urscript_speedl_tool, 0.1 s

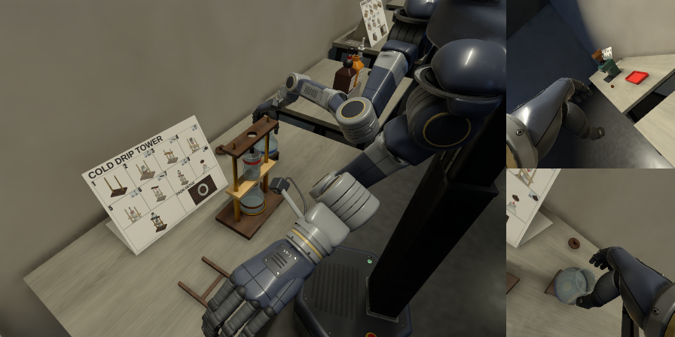R 51 633 965, 0 100 0, -81 0 58, 78, tips 15 0 125, 21 93 125, 4 93 125, -13 94 121, -28 95 107. L -27 445 176, -39 88 -29, 68 48 55, 74, tips 15 -2 124, 21 -91 126, 4 -92 125, -12 -92 122, -28 -93 107. Base. Camera 794, 0 66 75, 100 0 0

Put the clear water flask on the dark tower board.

speedl(in_tool([0.001, 0.002, 0.047, 0.00, 0.00, 0.00]), a=5) # right
rq_move(48) # right
set_thumb([0.000, 0.000, 0.000]) # right
set_index([0.000, 0.000, 0.000]) # right
set_middle([0.000, 0.000, 0.000]) # right
set_ring([0.000, 0.000, 0.000]) # right
set_little([0.000, 0.000, 0.000]) # right
speedl(in_tool([0.000, 0.000, 0.000, 0.00, 0.00, 0.00]), a=5) # left
rq_move(58) # left
set_thumb([0.000, 0.000, 0.000]) # left
set_index([0.000, 0.000, 0.000]) # left
set_middle([0.000, 0.000, 0.000]) # left
set_ring([0.000, 0.000, 0.000]) # left
set_little([0.000, 0.000, 0.000]) # left
set_base([0.000, 0.000, 0.00])
